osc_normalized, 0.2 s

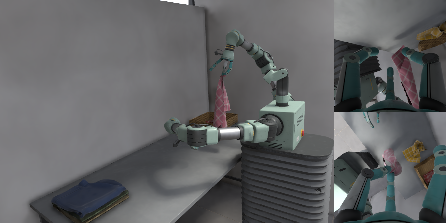R 407 -65 1329, 24 20 -95, 44 -89 -7, 62, tips 0 -6 145, 86 50 138, -10 7 145. L 477 201 930, -15 -74 -66, 99 -11 -9, 60, tips 0 38 147, 33 -19 146, -33 -19 147. Base. Camera -318 1409 1492, 62 -75 -24, -78 -62 -8

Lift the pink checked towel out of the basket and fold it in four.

[-0.013, 0.003, -0.011, -0.042, -0.027, 0.131, 0.33, 0.000, 0.000, 0.000, 0.000, 0.000, 0.000, 0.000, 0.000, 0.000, 0.020, -0.089, -0.003, -0.099, 0.002, -0.035, 0.15, 0.000, 0.000, 0.000, 0.000, 0.000, 0.000, 0.000, 0.000, 0.000, 0.000, 0.000, 0.000]
